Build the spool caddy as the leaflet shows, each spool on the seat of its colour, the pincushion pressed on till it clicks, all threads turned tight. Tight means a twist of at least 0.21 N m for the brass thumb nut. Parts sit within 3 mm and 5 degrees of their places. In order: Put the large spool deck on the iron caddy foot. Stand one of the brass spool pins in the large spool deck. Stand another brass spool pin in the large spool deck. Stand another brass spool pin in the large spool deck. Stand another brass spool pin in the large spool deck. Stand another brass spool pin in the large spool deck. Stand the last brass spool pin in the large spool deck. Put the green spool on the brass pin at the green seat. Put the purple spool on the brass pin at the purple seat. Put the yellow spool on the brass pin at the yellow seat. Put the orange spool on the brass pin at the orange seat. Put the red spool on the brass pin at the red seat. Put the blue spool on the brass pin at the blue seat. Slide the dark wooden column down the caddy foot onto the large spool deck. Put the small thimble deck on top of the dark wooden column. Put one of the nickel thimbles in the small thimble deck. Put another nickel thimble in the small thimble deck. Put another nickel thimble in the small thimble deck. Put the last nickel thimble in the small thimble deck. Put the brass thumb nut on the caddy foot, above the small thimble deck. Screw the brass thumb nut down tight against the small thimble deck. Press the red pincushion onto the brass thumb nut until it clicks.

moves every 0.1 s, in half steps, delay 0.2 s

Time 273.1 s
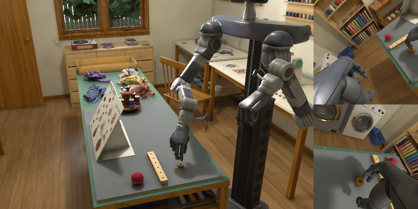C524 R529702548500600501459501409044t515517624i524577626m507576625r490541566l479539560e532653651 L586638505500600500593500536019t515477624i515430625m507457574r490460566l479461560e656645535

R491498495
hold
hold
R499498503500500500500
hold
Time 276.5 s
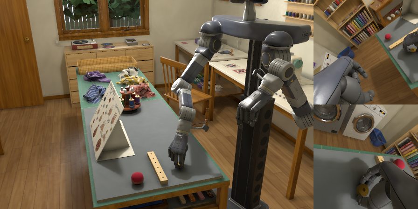C524 R527710546500600500460500409025t515521625i524561626m507561626r490541566l479539560e534653649 L586638506500600500593500536019t515477624i515430625m507457574r490460566l479461559e656645535

Rt501514497i499494498m499495498
R494486511t501513497i499492498m500493498r500500497l501501497
R485464531t501513497r500500497
R475450560l500500498e486508555
R458450592t501515497i498491497m500493497r500500497l500500498e491516581
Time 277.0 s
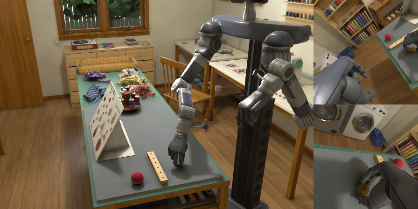C524 R526707549500600500459500409022t515525624i524561626m506562626r490541562l479540556e533654652 L586638505500600500593500536019t515477624i515430625m507457574r490460566l479461560e656645535

R450456611t501517496m500492497l500500498e504522595
R448458616t501518495i498490496m500491496r500501497l500501498e515522594
R448460616l500501498e522516587
R447462614r499501498e525512579
R447462614t502518495i498491497r499501498e528508571
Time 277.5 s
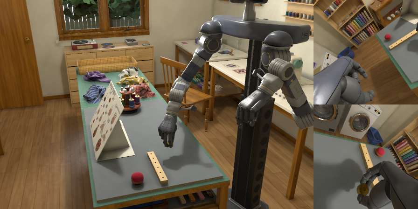C524 R512695577499600499459499409022t515524624i524560625m507562625r491541558l479540553e536660677 L586638506500600500593500536019t515477624i515430625m507457574r490460566l479461560e656644535

R446462617l500501499e527504565
R447464619e523498560
R447464619
R446464617
R446464617
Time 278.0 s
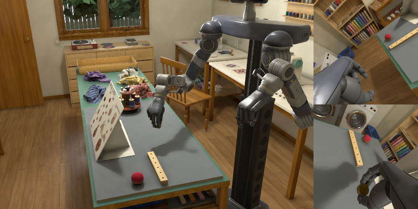C524 R498685608500600500459499409022t515524624i524561625m507562625r490542556l478542551e544661694 L586638506500600500593500536019t515477624i515430625m507457574r490460566l479461560e656645535

R446464617e499478551
R444466618
R444466618
R446466617
R448466616e486464546
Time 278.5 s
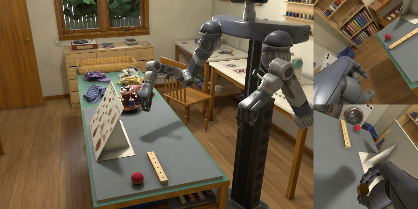C524 R482675640500600500460500409022t515524624i524561625m507562625r490542556l478542551e546656707 L586638506500600500593500536019t515477624i515430625m507457574r490460566l479461560e656644535

R448468616
R446468617
R446468617
R447468614e475450536
R447470614e471446533
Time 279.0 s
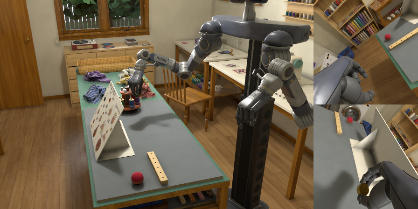C524 R467667672500600500460500408022t515524624i524561625m507562625r490542556l478542551e542646718 L586638506500600500593500536019t515477624i515430625m507457574r490460566l479461560e656644535

R448472616e469444528
R448474616e463440521
R452480603e462442513
R464492580e468452506
R478500552
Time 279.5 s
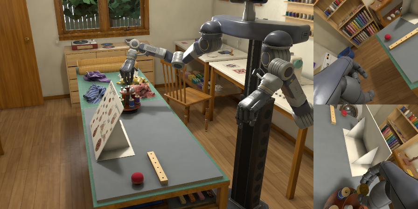C524 R452660703500600500460500408022t515524624i524561625m507562625r490542556l478542551e533630725 L586638506500600500593500536019t515477624i515430625m507457574r490460566l479461560e656644535

R492500521
hold
hold
hold
Rt503518495r500501499
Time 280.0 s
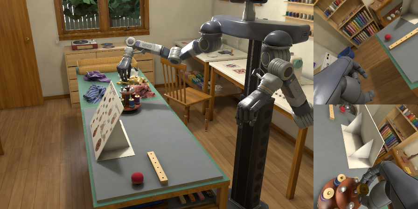C524 R449660710500600500460500408022t515524624i524561625m507562625r490542556l478542551e530626725 L585638506500600500593500536019t515477624i515430625m507457574r490460566l479461559e656644535

R504500500
hold
R504498498
hold
hold
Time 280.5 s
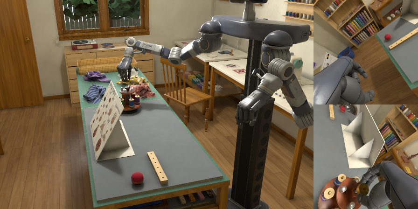C524 R449660710500600500460500409022t516524624i524561625m507562625r490543556l478542551e530627725 L585638506500600500593500536019t515477624i515430625m507457574r490460566l479461559e656644535

hold
R502506499
R499512498
R499514498
R502514499
hold
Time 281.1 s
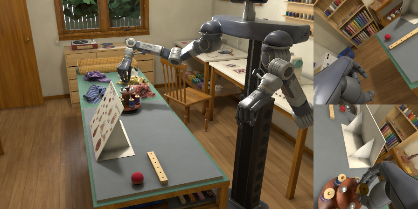C524 R449663709500600500460500409022t516524624i524561625m507562625r490543556l478542551e530627725 L585638506500600500593500536019t515477624i515430625m507457574r490460566l479461559e656644535

hold
hold
hold
R502510499
R502522499
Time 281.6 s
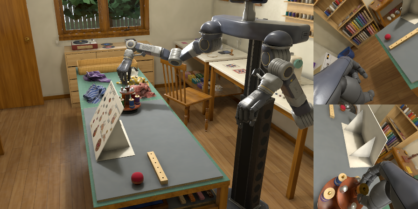C524 R449664709500600500460500409022t516525624i524561625m507562625r490543556l478542551e530628725 L585638506500600500593500536019t515477624i515430625m507457574r490460566l479461560e656644535

R504520500t501518496
R503512501
hold
R504500500
hold
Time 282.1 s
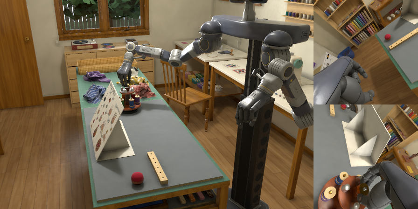C524 R449668709500600500460500409022t515524624i524561625m507562625r490543556l478542551e530630724 L586638506500600500593500536019t515477624i515430625m507457574r490460566l479461559e656644535

hold
R503500501500514500500
R503500501500534500500
R501500502500564500500
R502502504500590500500e562552507
R502500504501602502500
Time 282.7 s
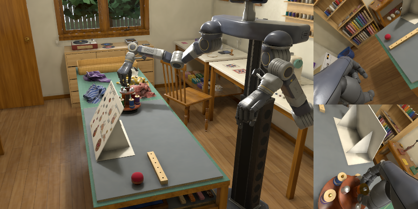C524 R449668709500600501437501422022t515524624i524561625m507562625r490543556l478542551e536635724 L586638506500600500593500536019t515477624i515430625m507457574r490460566l479461559e656644535

R502500504501604502500
R502500504498604501500
R502500505498604501500
R504500505500604500500e487518471
R504500505502604499500
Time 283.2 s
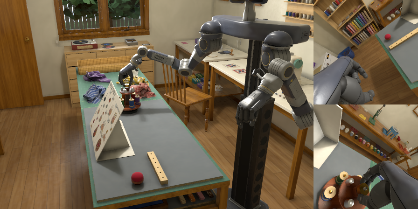C524 R448668710500600500400500508022t515525624i524561625m507562625r490543556l478542551e546647721 L586638506500600500593500536019t515477624i515430625m507457574r490460566l479461559e656644535

R504500505502604499500
R506500504501600502500e441488463
R505500502503580501500
R505500502502554499500
R505500502500528500500
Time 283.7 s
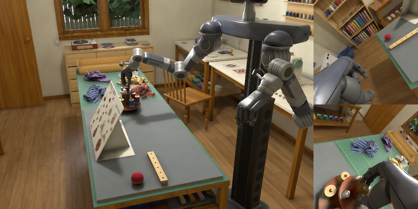C524 R449668710499600500445499583022t515525624i524561626m507562625r490543556l478542551e534646712 L585638506500600500593500536019t515477624i515430625m507457574r490460566l479461560e656644535

hold
hold
R506498499499494498500t501513497i499492498m499493498
R508496498499486498500t500504499i500497499m500498499
R506496499500472500500t499499500i499500500m500501500
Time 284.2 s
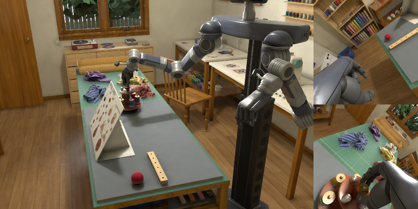C524 R449668710500600500455500589022t516525625i524562626m507562625r490543556l478542551e532645710 L585638506500600500593500536019t515477624i515430625m507457574r490460566l479461560e656645535

R506496499500456500500t499497500i499501500m500502500
R504496498500432500500t498496500i499502500m500503500e543510531
R502498499500414500500t499496500i500503499m500504500
R501498497500408500500i500508499m500508500r500498504l500498504
R500498496498406501500t499500500i499507499r500499503l500499503e539494533
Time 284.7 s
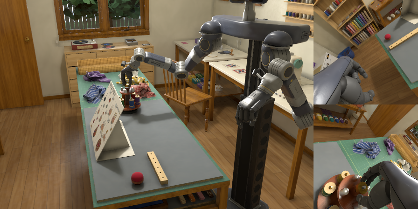C524 R450668711501600501418500557030t516521625i524567626m507566626r490543556l478542551e541648716 L586638506500600500593500536019t515477624i515430625m507457574r490460566l479461559e656645535

R499498498499404503500i499506499m500504500r500498507l501498506
R500496500499406503500i499501500r500499504
R500494500499406503500t500501500i500499500l500500503
R498496501499406503500r500500502l500500502
R498496501497406503500r500500502l500500502
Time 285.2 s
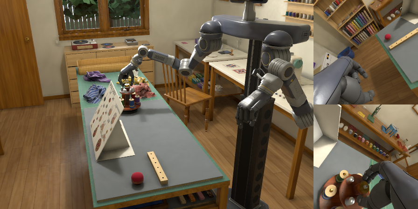C524 R450668710501600501404502474037t515521625i523573625m507572626r490540562l479539557e546643724 L586638506500600500593500536019t515477624i515430625m507457574r490460566l479461559e656644535

R499496498496406502500i500499500r500500502
R501496497498408501500r500500502
R502496499501412502500r500500502
R502496499499428503500e439440486
R502496499498448501500
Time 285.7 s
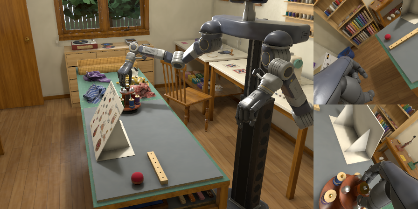C524 R449668710500600501458501409035t515521625i524572625m507572626r490540565l478539559e531630724 L585638506500600500593500536019t515477624i515430625m507457574r490460566l479461559e656644535

R503496501500474500500
hold
hold
R503500503500500500500
R503500501
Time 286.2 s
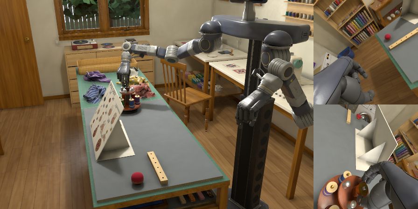C524 R449668709500600500481500402035t515521625i524572625m507572626r490540566l478539559e524623722 L586638506500600500593500536019t515477624i515430625m507457574r490460566l479461559e656644536

R502498499500502500500t500506500i500495500m499494500
R504498498501506502500
R504498498501512502500m500494500
R504498498500520500500t500500499i500495500m500496499
R502498499500542500500t501504499i500499500m500498499
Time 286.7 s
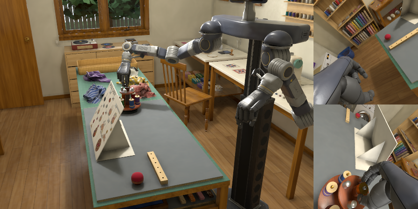C524 R449668710499600500477500403027t514525625i524567625m506566626r490540566l478539559e526625723 L585638506500600500593500536019t515477624i515430625m507457574r490460566l479461560e656644535

R503500501500570500500t502510498i500498499m500497498r500500498l501500499
R505498502500588500500t502515497i499497499m500495498r500500497l501500497e572558518
R504496500500594500500t502514496i499495498m500495498
R504498498498596501500t502514496i499493498m500493497r500500497
R504498498499596503500t502515496i499492498m499492497r500500497l501500498
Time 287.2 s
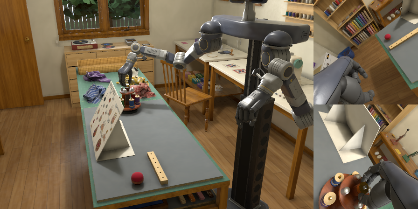C524 R449668710501600501422501437023t514528624i523566625m506565625r490540564l479539557e541637726 L586638506500600500593500536019t515477624i515430625m507457574r490460566l479461560e656645535

R504496498500596500500l501501498
R504496498500596500500r500500497l500500498
R503496501500596500500t503514496m500492497l500500498e487514475
R503496501502596499500r500501497l500500498
R504496500502596499500
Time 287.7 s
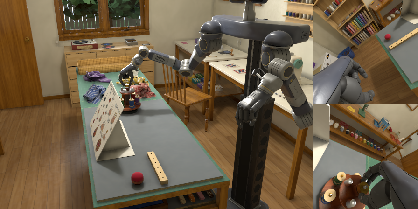C524 R449668710500600499403500523022t513528624i524566625m506565625r490540560l479540554e546647721 L585638506500600500593500536019t515477624i515430625m507457574r490460566l479461560e656644535

R504496500502596499500e442490465
R504496500502586499500r500501498l500501499
R504496500502566499500
R504496500502540499500
R504496500502516499500r499501499l500501499
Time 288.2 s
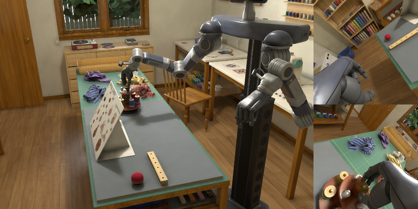C524 R449668710499600500449500586022t514528624i524566625m506565625r490541557l479541552e533645712 L585638506500600500593500536019t515477624i515430625m507457574r490460566l479461560e656644536

hold
hold
R504496500500494500500t501507499i499496499m500496499
R503496501500486500500t499500500i500499500m500501500r501500500l500499501
R503496501500474500500t500499500i500501500m500502500e516502517
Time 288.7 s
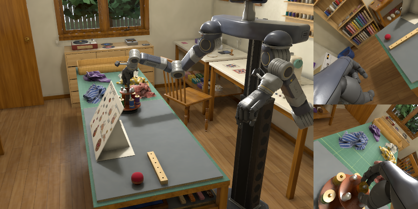C524 R450668710500600501454499589022t515528624i524566625m506565625r490542556l478542551e532645711 L585638506500600500593500536019t515477624i515430625m507457574r490460566l479461560e656644536

R503498501500458500500t499498500i500503500m500503500
R503498501500436500500t499497500i500504500m500504500
R503500501499418498500t499497500i500504500e551508534
R501500502499410498500t500497500i500502500m500503500r500499502l501500501
R500498500498408501500i500501500m500502500r499499502l501498503
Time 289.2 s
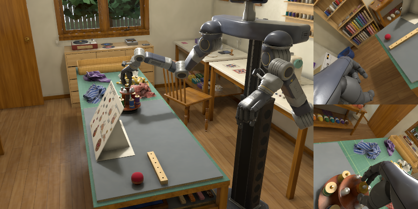C524 R450668710501600501417500556031t514524624i524571625m506569625r491542556l478541552e541646717 L586638506500600500593500536019t515477624i515430625m507457574r490460566l479461559e656644535

R500498500498408501500r499498506l501499505
R500498500498408501500e512476532
R500498500498408501500m500501500l500499503
R501498502498408501500r500500502l500500502
R502498499498408501500r500500502l500500502
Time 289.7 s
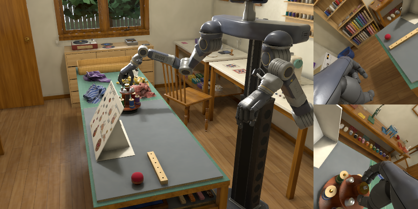C524 R449668710501600501404501473034t515523624i524571625m506571625r490540562l479539557e546642725 L586638506500600500593500536019t515477624i515430625m507457574r490460566l479461560e656644535

R502498499498408501500r500500502
R502498499500408500500r500500502l501500502
R502498499500412500500r500500502
R501498497498428501500
R504498498498448501500
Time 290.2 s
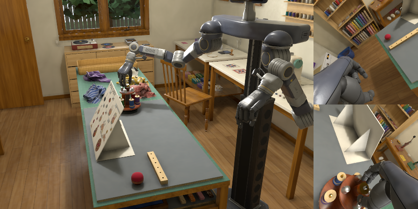C524 R449668710500600500458501409034t515523624i524571625m506572625r490540565l479539560e531629725 L585638506500600500593500536019t515477624i515430625m507457574r490460566l479461559e656644535

R504496500501472502500
hold
hold
R503500501t500499500
Rt500504500i500496500m500496500
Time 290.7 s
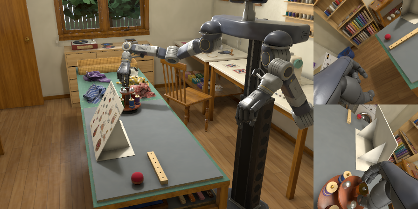C524 R449667709499600500482500402034t515522624i524571625m506572625r490540566l479539560e525624722 L586638506500600500593500536019t515477624i515430625m507457574r490460566l479461560e656644535

R502500499500504500500t500505500i500495500m500495500
R502498499500508500500i500495500e508500507
R503498501500516500500t500499500i500495500m500495500
R503498501500530500500t501502500i500499500m501500500
R504500500500556500500t501508498i499498499m500498499r500500499l500500499
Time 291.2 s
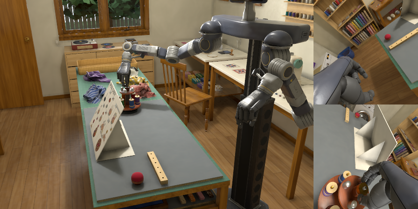C524 R449668709500600500475500403027t514524625i524566625m506567625r490540566l479539560e527624723 L585638506500600500593500536019t515477624i515430625m507457574r490460566l479461559e656644535

R504498500500582500500t502514497i499496498m500497498r500500497l500500497
R503498501500594500500t502516496i499494498m500494498l501500497e572556513
R503496501498596501500t502515496i499493498m500494498r500500497
R502496499499594503500r500500497l501501497
R502496499501594502500t502515496i499491498m499492497
